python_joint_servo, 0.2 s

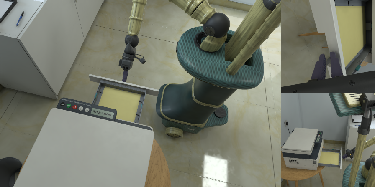R joints 31 78 45 119 -1 1 -13, 444 202 47, -1 72 -70, -1 70 72, 12. Torso joints 662. Camera 297 769 992, 4 -47 -88, -97 -21 7
arm.servo_j([0.537, 1.364, 0.794, 2.085, -0.021, 0.018, -0.223])
arm.gripper.move(0.012)
torso.move(0.662)

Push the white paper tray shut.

arm.servo_j([0.421, 1.394, 0.822, 2.049, 0.015, -0.044, -0.183])
arm.gripper.move(0.013)
